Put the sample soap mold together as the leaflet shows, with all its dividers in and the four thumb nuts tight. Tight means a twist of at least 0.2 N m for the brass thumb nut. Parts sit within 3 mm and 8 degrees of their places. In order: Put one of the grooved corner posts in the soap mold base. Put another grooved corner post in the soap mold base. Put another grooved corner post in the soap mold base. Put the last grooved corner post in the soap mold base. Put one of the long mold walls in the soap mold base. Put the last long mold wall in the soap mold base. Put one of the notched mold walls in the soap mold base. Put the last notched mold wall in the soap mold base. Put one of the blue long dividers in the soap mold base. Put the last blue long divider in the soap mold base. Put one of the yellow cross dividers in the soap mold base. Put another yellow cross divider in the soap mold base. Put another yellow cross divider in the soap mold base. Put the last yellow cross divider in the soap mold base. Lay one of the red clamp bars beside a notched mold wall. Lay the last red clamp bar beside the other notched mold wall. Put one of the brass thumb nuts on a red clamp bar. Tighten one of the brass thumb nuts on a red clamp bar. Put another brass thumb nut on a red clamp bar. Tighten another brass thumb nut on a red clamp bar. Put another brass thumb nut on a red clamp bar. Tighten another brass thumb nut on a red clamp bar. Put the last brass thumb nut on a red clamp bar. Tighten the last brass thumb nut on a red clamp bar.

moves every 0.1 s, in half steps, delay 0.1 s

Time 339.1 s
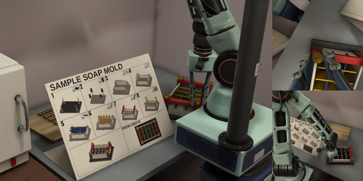C526 R562672594500600500400500497025e534532549

R501498498500502500511
R500496500500502500500
hold
R500498500
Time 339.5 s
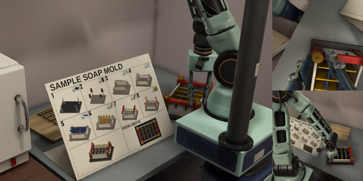C526 R562672594500600500400500498036e534532549

R501484498500498500500
R502462501500496500534
R498432508500490500500
R496410518500478500500
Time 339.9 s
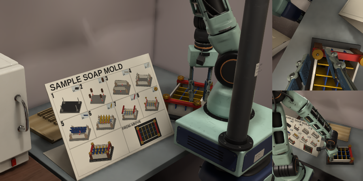C526 R562666594500600501400500496042e535530545

R494406537500456500500
R493416557498434499500
R492444569498422499500
R491470571498420499500
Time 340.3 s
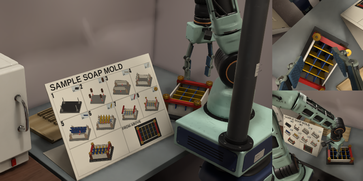C526 R560647604500600501409500458070e544524534

R492488554498440499500
R495498531500464500500
R498500514502484501500
hold
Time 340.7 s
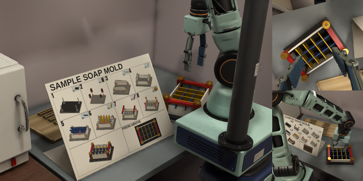C526 R559644614500600499432500427070e545525542

hold
hold
hold
hold
